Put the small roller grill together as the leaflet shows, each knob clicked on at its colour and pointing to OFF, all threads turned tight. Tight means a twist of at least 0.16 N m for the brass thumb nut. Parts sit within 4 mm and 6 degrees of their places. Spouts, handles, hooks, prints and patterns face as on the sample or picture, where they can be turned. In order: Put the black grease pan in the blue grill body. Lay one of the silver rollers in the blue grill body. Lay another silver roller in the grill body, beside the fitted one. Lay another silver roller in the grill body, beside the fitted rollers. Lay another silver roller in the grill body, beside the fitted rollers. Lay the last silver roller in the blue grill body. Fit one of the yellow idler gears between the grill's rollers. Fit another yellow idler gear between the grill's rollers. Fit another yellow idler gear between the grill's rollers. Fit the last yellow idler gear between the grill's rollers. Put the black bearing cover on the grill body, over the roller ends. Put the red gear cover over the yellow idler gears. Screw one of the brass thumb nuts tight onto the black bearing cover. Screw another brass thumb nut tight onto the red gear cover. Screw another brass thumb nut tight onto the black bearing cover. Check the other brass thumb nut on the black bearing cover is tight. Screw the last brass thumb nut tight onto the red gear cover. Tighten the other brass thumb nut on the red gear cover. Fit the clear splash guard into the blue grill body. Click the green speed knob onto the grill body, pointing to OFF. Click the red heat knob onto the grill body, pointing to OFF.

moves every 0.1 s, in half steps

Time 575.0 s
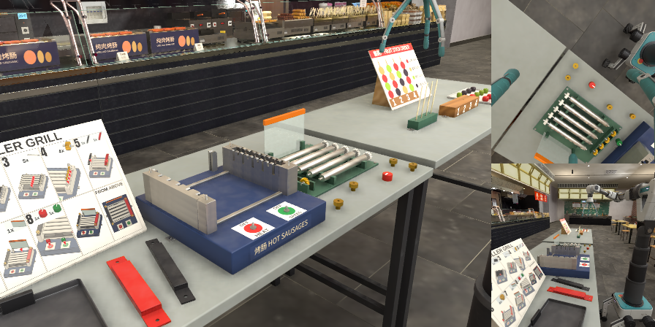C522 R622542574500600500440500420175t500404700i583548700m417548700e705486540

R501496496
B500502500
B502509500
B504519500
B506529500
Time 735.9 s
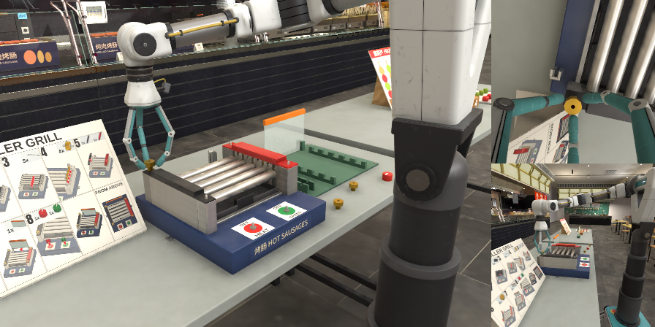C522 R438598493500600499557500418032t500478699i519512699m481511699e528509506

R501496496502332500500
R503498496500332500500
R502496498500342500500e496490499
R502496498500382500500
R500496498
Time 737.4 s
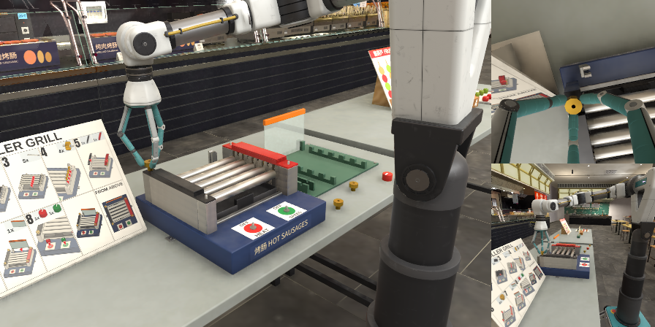C522 R438597493500600500600500499023t500483700i517509700m485509700e527506507

R503498496500644500500t500507497i489495496m509494497
R502498498500658500500t500513495i482491493m514491494
R500498498500664500500t500514495i482491493m515491494e499514496
R501498496500666500500t500516495i481490493m517491493
R503498496500668498500t500517494i480488492m519490492e499510494
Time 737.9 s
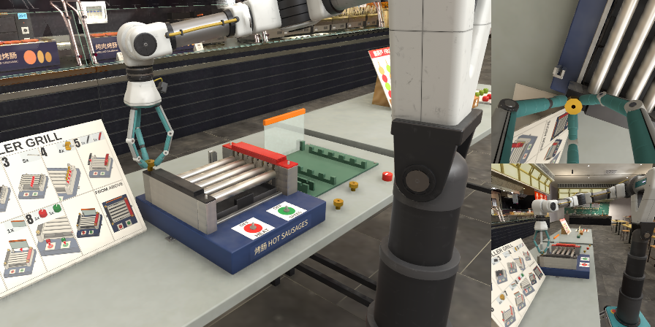C522 R438598493500600500548500412019t500484699i514508699m486508699e528508507

R503498496500668498500t500517494i479487491m521490492
R503498496500668498500
R503498496500668500500
R503498494500668500500e501516496
R503498494500668500500
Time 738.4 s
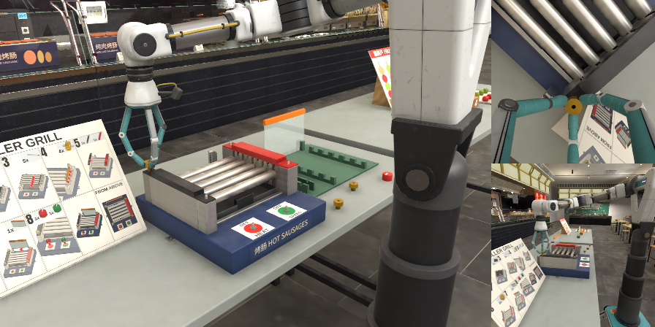C522 R438598494500600500442500418019t500484699i514508699m486508699e529511506

R501498494500668500500
R501498494500668500500e499516494
R501496494500668500500
R501496494500668500500
R501498494500668500500
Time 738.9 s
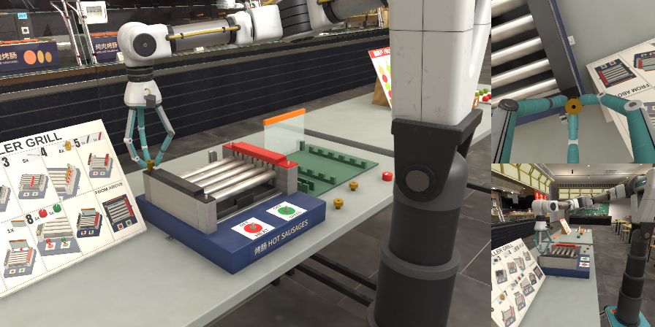C522 R438598494500600500401500517019t500484699i515508699m486508699e529515506

R501498496500668500500e499522490
R501498496500668500500
R499498496500668500500
R499498496500668500500e503520490
R499498496500668500500
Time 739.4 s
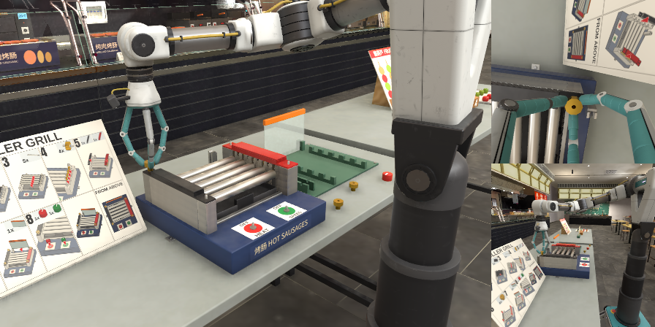C522 R438598493500600500472500596019t500485699i515508699m486508699e529519504

R500498498500668500500
R500498498500668500500
R500498498500668500500e504528486
R500498498502660500500
R500498498502618500500
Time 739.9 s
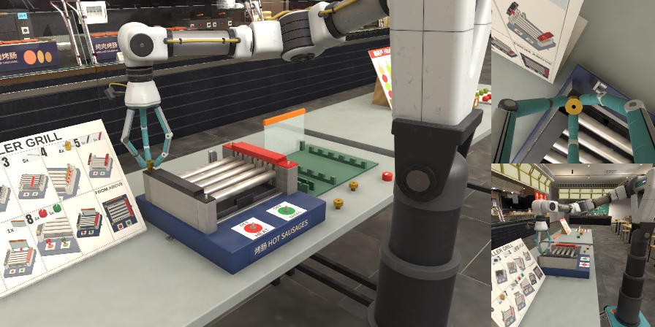C522 R438598493500600500573500569019t500485699i515508699m487508699e530525501

R500498498500570500500
R500496498500532500500
hold
hold
hold
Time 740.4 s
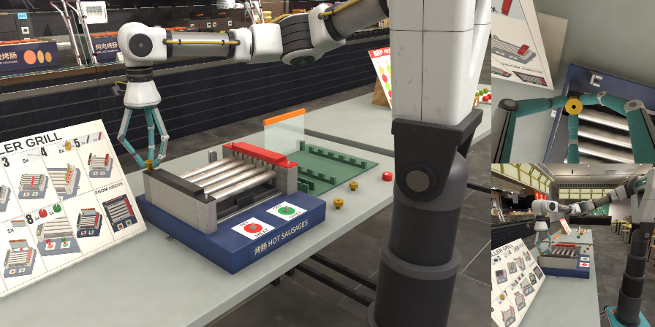C522 R438598493500600500586500552019t500485699i515508699m487508699e530526500

Ri479486491m521490491
hold
hold
R502498498
R502498500
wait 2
R502498500500496500500t500508497i489493496m511495496
R502498500500492500500t500501500i500500501m501500500
R500498500500480500500t500499500i501500500m499501500
R500498498500462500500t500499500i502501500m499501500
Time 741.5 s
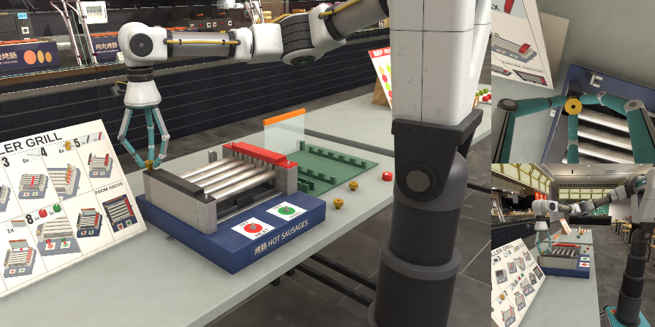C522 R438598493500600500584500555022t500483699i516509700m485509699e530526501

R500498498502424500500t500498500m499501500
R502498498502384500500t500498500i503501500m499502500e494476511
R502496498500354500500t500498500i502501500
R501496496500340500500
R501498496500336500500e496470512
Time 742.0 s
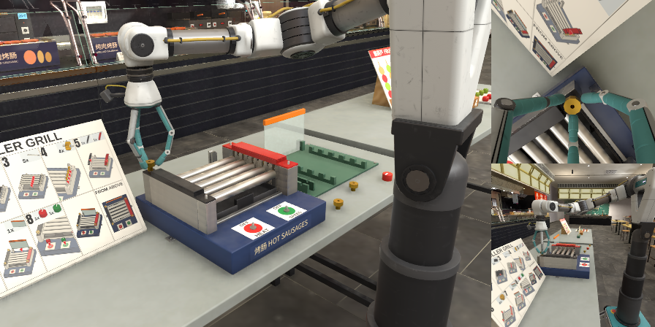C522 R438598494500600500526500597028t500480699i519510699m483510699e530522503

R501498496500334500500
R500498498500332500500t500499500i501501500m499501500
R502496498500332500500t500498500m498501500e495472509
R500496498500332500500
R503498496500332500500
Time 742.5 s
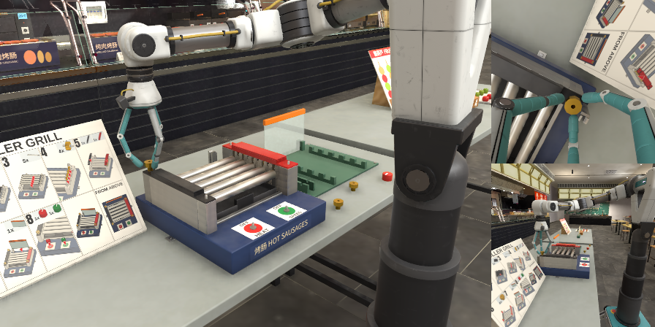C522 R438598494500600500425500566031t500478699i520511699m481511699e529517505

R501498496500332500500e495476505
R501498496500332500500
R500496498500332500500
R501496496500332500500
R501498496500332500500e494480501
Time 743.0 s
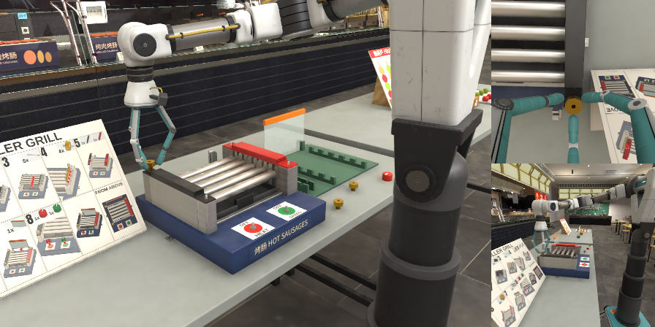C522 R438598494500600500408500461032t500478699i520511699m481512699e529513506

R501498496500332500500
R500496498502332500500
R501498496500332500500
R503498496502332500500e498484502
R500496498500332500500
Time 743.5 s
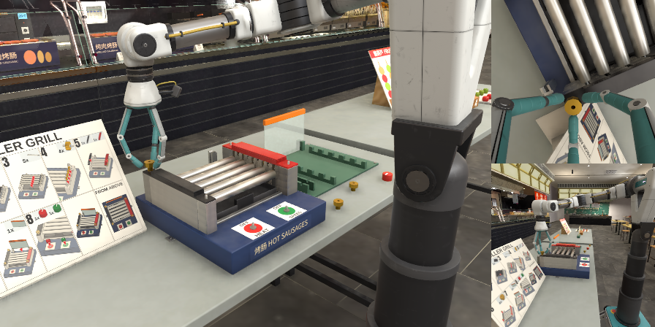C522 R438598494500600500495500400032t500478699i520511699m481512699e528510506

R500496498500332500500
R500498498500332500500e496486499
R501498496500332500500
R503498496500332500500
R503498496500332500500e498488500
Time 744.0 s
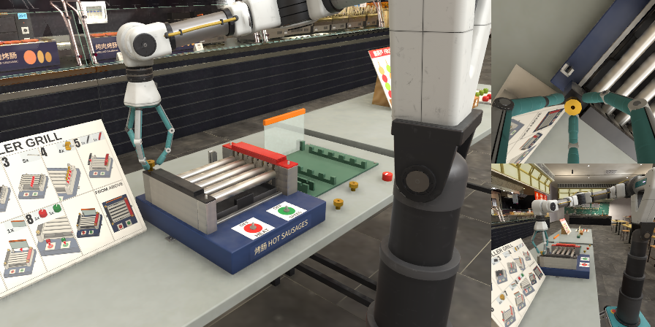C522 R438598494500600500588499452032t500478699i520511699m481512699e527507507

R501498496500342502500
R500498498500382502500
hold
hold
hold
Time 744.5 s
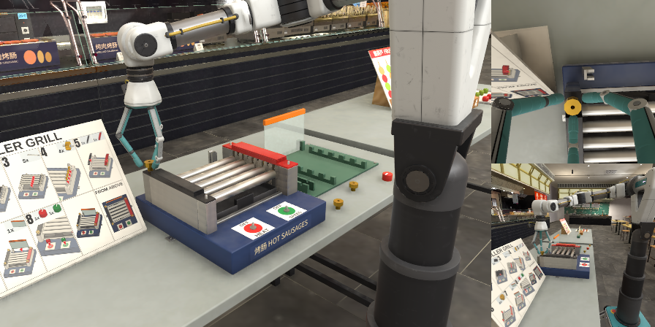C522 R438598494500600500597500523032t500478699i520511699m481512699e527506507

hold
hold
R501496496502502500500t500502500i498499500m502499500
R501496496502508500500t500507500i496498500m503497500
R501496496500520500500t500509500m503497500
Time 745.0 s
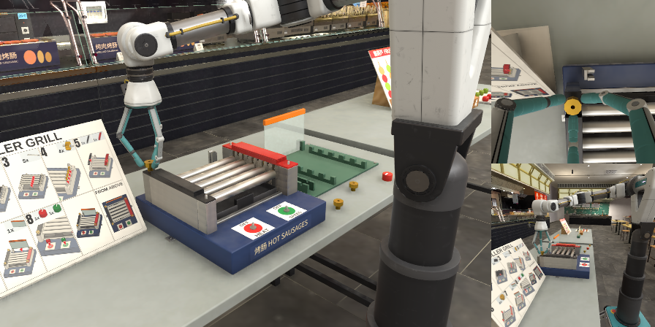C522 R438598494500600500598500522025t500482699i517509699m483510699e527506507

R501498496500538500500t500504500i496498500m503498500
R502498498500576500500t500498500i496498500m504498500e498504498
R502498498500616500500t500501500i499500500m501500500
R502498498500646500500t500509497i492496497m507495497
R501500496500660500500t500515495i484492493m516491493e499510496
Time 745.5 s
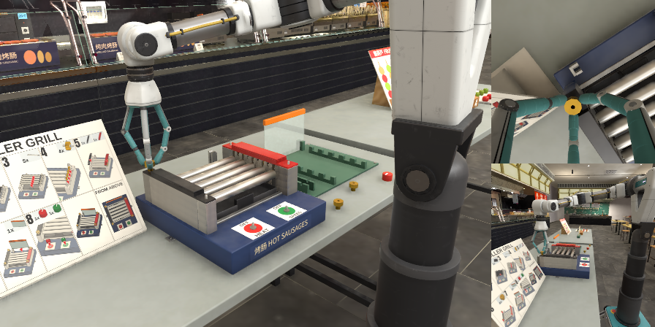C522 R438598494500600500592500460021t500484699i515508699m485509699e528507507

R501500496500664500500t500518494i478488491m521487491
R501498496500666500500t500518494i478488491m521486491
R501498496500668500500
R500498498500668500500e497516494
R500498498500668500500
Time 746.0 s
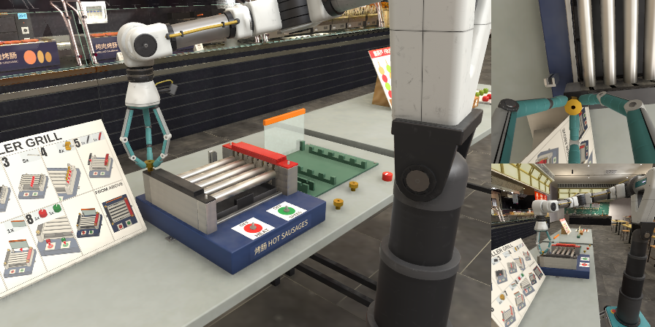C522 R438598494500600500505500400019t500485699i515508699m487510699e528510507

R500498498500668500500e499510496
R500498498500668500500
R500498498500668500500
R500498498500668500500
R500498498500668500500m518485492e503516494
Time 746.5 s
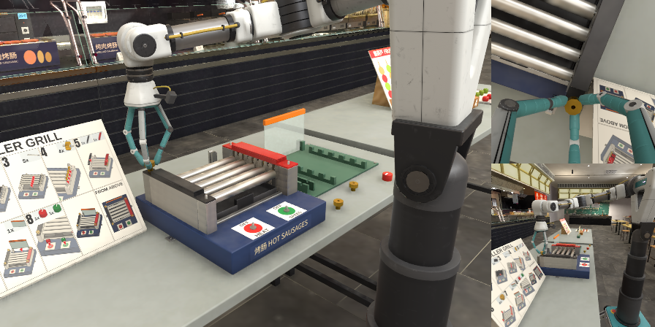C522 R438598494500600500412500452019t500485699i515508699m487510699e528513506

R500498498500668500500
R500498498500668500500
R500498498500668500500
R502498498500668500500e503520494
R502498498500668500500
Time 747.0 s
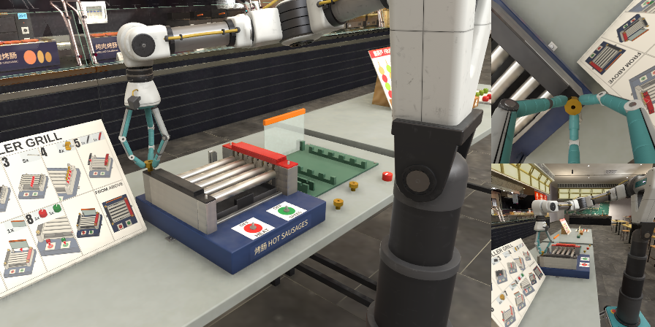C522 R438598493500600500418500558019t500485699i515508699m487510699e529516505

R502498498500668500500
R502498498500668500500
R502498498500668500500e501524490
R502498498500668500500
R502498498502668500500
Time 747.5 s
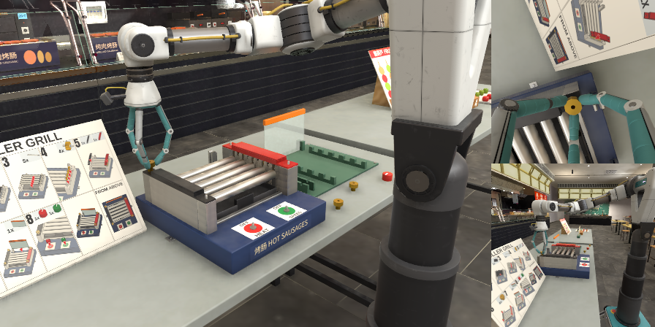C522 R438598494500600499517501599019t500484699i515508699m487510699e530521503

R502498498500668500500e500526486
R502498498500660500500
R502498498500618500500
R503498496500570500500
hold
